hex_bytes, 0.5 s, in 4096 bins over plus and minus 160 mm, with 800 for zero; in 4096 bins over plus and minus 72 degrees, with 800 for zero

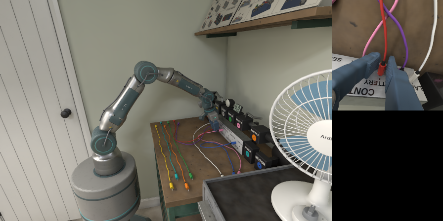R 276 535 1040, 27 95 17, -18 -12 98, 17. Base. Camera 568, -3 35 94, 100 7 0

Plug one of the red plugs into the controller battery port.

8077F380D8037DE806FFF800800800
